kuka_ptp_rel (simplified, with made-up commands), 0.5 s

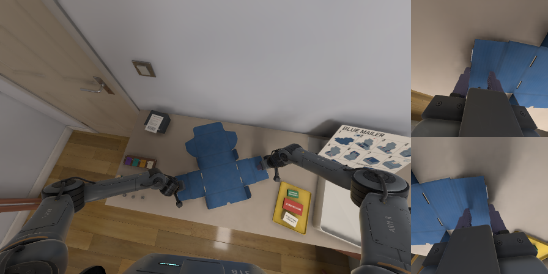R joints 58 40 -115 68 -38 -3 102, 412 -328 909, -3 8 -100, 32 -94 -8, 42. L joints 28 40 -89 96 -40 -43 139, 248 159 909, 3 -8 -100, 32 -95 8, 42. Torso joints 734. Base. Head 5 69. Camera 216 5 1841, 36 3 -93, 9 -100 0

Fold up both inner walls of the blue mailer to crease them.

R: PTP_REL {A1 2.09, A2 3.21, A3 3.14, A4 11.73, A5 -3.90, A6 -3.37, A7 4.51}
R: GRIP(40.4)
L: PTP_REL {A1 1.26, A2 -2.75, A3 3.81, A4 4.28, A5 -6.65, A6 -2.08, A7 5.83}
L: GRIP(40.2)
